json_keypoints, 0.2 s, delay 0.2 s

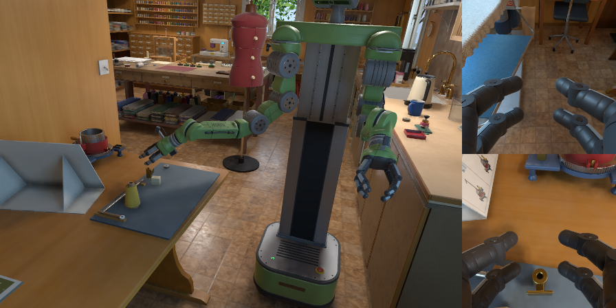R 421 -705 110, 17 -80 -58, -98 -21 0, 40, tips 18 -28 147, 18 28 147, -18 28 147, -18 -28 147. L 681 194 277, 82 0 -57, 0 -100 0, 32, tips 18 23 147, 18 -24 147, -18 -24 146, -18 24 147. Base. Camera 1536 38 706, -87 -27 -40, -32 95 5
{"right": {"points": [400.6, -608.7, 179.4, 449.8, -698.6, 110.2, 391.4, -710.9, 110.3], "thumb": [18.4, -28.2, 146.7], "index": [18.4, 27.5, 146.7], "middle": [-18.4, 27.9, 146.6], "ring": [-18.4, -27.7, 146.8]}, "left": {"points": [582.9, 194.4, 345.9, 681.3, 168.4, 277.2, 681.4, 220.1, 277.2], "thumb": [18.2, 23.5, 146.9], "index": [18.4, -24.2, 146.7], "middle": [-18.4, -23.6, 146.2], "ring": [-18.4, 23.6, 146.6]}, "base": [0.0, 0.0, 0.000]}

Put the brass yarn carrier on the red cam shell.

{"right": {"points": [401.4, -607.4, 163.4, 450.7, -698.3, 95.4, 391.4, -710.2, 95.3], "thumb": [18.4, -28.9, 146.2], "index": [18.4, 27.9, 146.8], "middle": [-18.4, 27.7, 146.7], "ring": [-18.4, -28.0, 146.9]}, "left": {"points": [582.9, 194.4, 345.8, 681.3, 168.2, 277.1, 681.4, 220.3, 277.1], "index": [18.4, -24.9, 146.0], "middle": [-18.4, -24.1, 146.2], "ring": [-18.4, 23.8, 146.7]}, "base": [0.0, -0.1, 0.000]}
